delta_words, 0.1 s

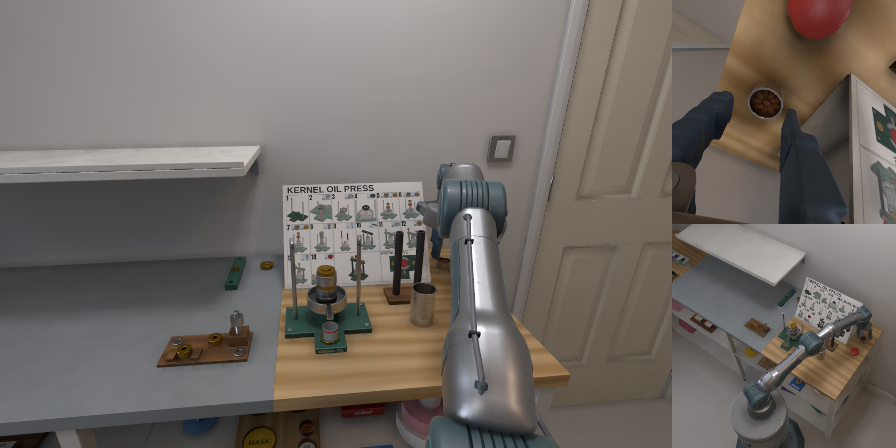R 309 464 984, -4 99 13, -94 1 -35, 61. Base. Camera 515, 0 35 94, 100 1 0

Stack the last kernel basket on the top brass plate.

R down 8 away 2 B500500500
